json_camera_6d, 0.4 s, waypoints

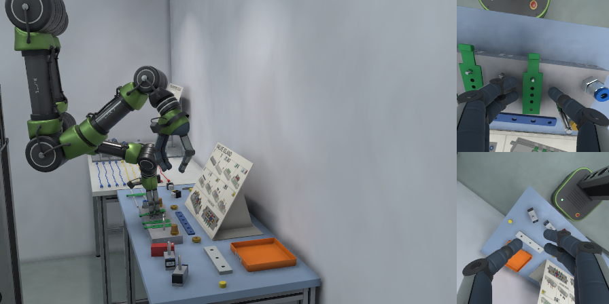R -146 37 1319, -1 98 20, -89 -10 45, 31, tips 0 -24 145, 12 24 147, -12 24 146. L -290 221 1880, 7 97 23, -33 -20 93, 44, tips 0 31 146, 12 -31 147, -12 -28 147. Base. Camera 1453, 0 -98 -21
{"right": {"position": [-0.146, 0.037, 1.319], "rotation": [-0.461, 0.175, -0.870, -0.887, -0.104, 0.449], "gripper": 0.031, "thumb": [0.000, -0.024, 0.145], "index": [0.012, 0.024, 0.147], "middle": [-0.012, 0.024, 0.146]}, "left": {"position": [-0.290, 0.221, 1.880], "rotation": [-0.943, 0.142, -0.302, -0.326, -0.195, 0.925], "gripper": 0.044, "thumb": [0.000, 0.031, 0.146], "index": [0.012, -0.031, 0.147], "middle": [-0.012, -0.028, 0.147]}, "base": [0.000, 0.000, 0.000]}

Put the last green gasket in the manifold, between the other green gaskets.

{"right": {"position": [-0.146, 0.037, 1.319], "rotation": [-0.461, 0.175, -0.870, -0.887, -0.104, 0.449], "gripper": 0.031, "thumb": [0.000, -0.024, 0.145], "index": [0.012, 0.024, 0.147], "middle": [-0.012, 0.023, 0.146]}, "left": {"position": [-0.293, 0.170, 1.878], "rotation": [-0.943, 0.143, -0.302, -0.326, -0.196, 0.925], "gripper": 0.038, "thumb": [0.000, 0.028, 0.146], "index": [0.012, -0.029, 0.147], "middle": [-0.012, -0.026, 0.147]}, "base": [0.000, 0.000, 0.000]}
